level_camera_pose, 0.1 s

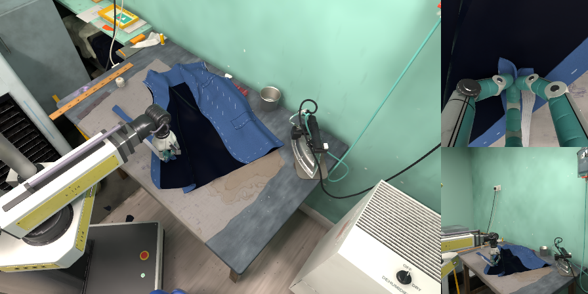R -213 1016 652, 0 100 -1, -97 0 -23, 0, tips 0 -11 146, 5 6 145, -4 1 142. Camera 1840, 1 83 56, 100 -1 0
R447754413500600499403500477000t500500500i500500500m500500500

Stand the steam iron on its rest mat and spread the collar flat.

R447754413500600499403500477001t500506497i492493495m504500498
